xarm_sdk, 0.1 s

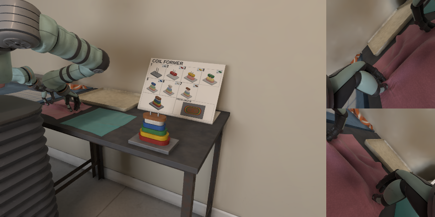R 436 50 13, 1 0 -100, 100 0 1, 14, tips 13 27 104, 18 54 105, 3 53 105. L 434 233 12, 2 0 -100, -100 0 -2, 5, tips 13 -32 103, 17 -49 105, 4 -51 105. Base. Camera -290 -825 407, 85 41 -34, 45 -89 3
right.set_servo_cartesian([436.3, 50.4, 12.9, 179.5, -0.1, 90.0])
right.set_gripper_position(143)
right.move_thumb(12.9, 27.4, 103.9)
right.move_index(17.7, 54.1, 105.3)
right.move_middle(3.4, 53.1, 105.2)
left.set_servo_cartesian([434.2, 233.0, 12.2, -178.9, 0.0, -90.1])
left.set_gripper_position(50)
left.move_thumb(13.4, -32.5, 103.2)
left.move_index(17.4, -48.6, 105.0)
left.move_middle(3.6, -51.0, 104.5)
base.move(0.0, 0.0, 0.0)

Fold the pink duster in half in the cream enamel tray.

right.set_servo_cartesian([435.6, 50.5, 11.7, 179.6, -0.1, 90.0])
right.set_gripper_position(203)
right.move_thumb(11.9, 20.9, 105.2)
right.move_index(17.7, 52.9, 105.2)
right.move_middle(3.3, 53.3, 105.6)
left.set_servo_cartesian([433.9, 233.1, 11.1, -179.0, 0.0, -90.1])
left.set_gripper_position(72)
left.move_thumb(13.3, -31.2, 103.5)
left.move_index(17.4, -49.5, 105.0)
left.move_middle(3.6, -50.8, 104.1)
base.move(0.0, 0.1, 0.0)
